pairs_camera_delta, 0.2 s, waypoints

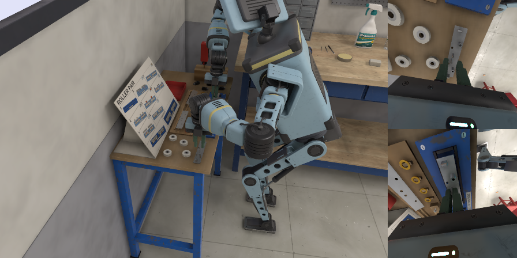R 108 -169 1708, -5 90 42, 98 14 -16, 4. L 24 65 1398, 0 79 61, 98 13 -17, 20. Base. Camera 951, 1 -79 -61

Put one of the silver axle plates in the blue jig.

R: position x=+0 y=+1 z=+3 rotation rx=+0.0 ry=+0.0 rz=+0.0 grip=-4 | L: position x=+0 y=-1 z=-1 rotation rx=+0.2 ry=+0.1 rz=+0.2 | base forward=+0 left=+0 turn_left=+0.0
